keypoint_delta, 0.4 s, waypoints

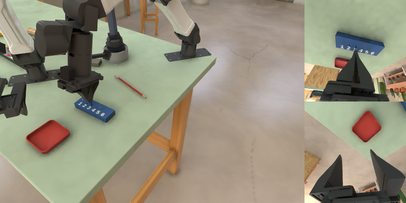R -314 323 317, 4 100 -6, 94 -1 33, 75. L -179 406 466, -16 95 -26, 87 2 -49, 0. Camera 451, 1 67 75, 100 -1 0

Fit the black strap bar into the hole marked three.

R500500500 L500505500496500502504500498
